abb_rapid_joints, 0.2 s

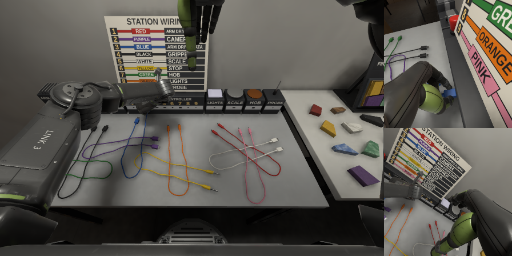R joints 117 16 -72 99 -97 106 -100, 425 0 1265, 0 0 -100, 100 0 0, 96, tips 15 -12 123, 21 106 124, 4 106 125, -13 107 122, -28 104 102. L joints 85 11 -117 53 -117 84 -21, 649 220 881, 42 5 -91, 15 -99 2, 3, tips 10 -35 123, 16 -61 126, 7 -45 63, -10 -43 56, -22 -42 51. Torso joints 451. Base. Head 0 51. Camera 95 0 1414, 62 0 -78, 0 -100 0
T_ROB_R: MoveAbsJ [117.2,16.1,-72.3,98.5,-97.4,106.1,-100.1], vmax, fine, tool0;
T_ROB_R: g_MoveTo 96.0;
T_ROB_R: Set_thumb [14.9,-12.0,123.1];
T_ROB_R: Set_index [21.1,105.6,124.2];
T_ROB_R: Set_middle [3.9,106.3,125.3];
T_ROB_R: Set_ring [-12.5,106.7,121.6];
T_ROB_R: Set_little [-28.2,104.4,102.2];
T_ROB_L: MoveAbsJ [84.8,11.0,-116.6,52.7,-117.1,83.7,-21.2], vmax, fine, tool0;
T_ROB_L: g_MoveTo 2.7;
T_ROB_L: Set_thumb [9.8,-35.4,123.1];
T_ROB_L: Set_index [16.1,-60.8,125.6];
T_ROB_L: Set_middle [6.8,-45.3,62.5];
T_ROB_L: Set_ring [-9.9,-43.2,55.8];
T_ROB_L: Set_little [-21.9,-42.0,51.1];
Set_torso [450.7];
Set_base [0.0,0.0,0.0];
Set_head [0.1,51.4];

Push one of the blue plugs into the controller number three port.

T_ROB_R: MoveAbsJ [117.1,16.1,-72.3,98.3,-97.4,106.0,-100.3], vmax, fine, tool0;
T_ROB_L: MoveAbsJ [85.0,11.7,-117.0,53.6,-118.1,82.3,-21.4], vmax, fine, tool0;
T_ROB_L: g_MoveTo 0.0;
T_ROB_L: Set_thumb [18.3,-63.2,111.3];
T_ROB_L: Set_index [21.0,-30.3,110.8];
T_ROB_L: Set_middle [6.7,-45.4,62.5];
T_ROB_L: Set_ring [-10.0,-43.5,55.6];
T_ROB_L: Set_little [-21.5,-42.0,51.3];
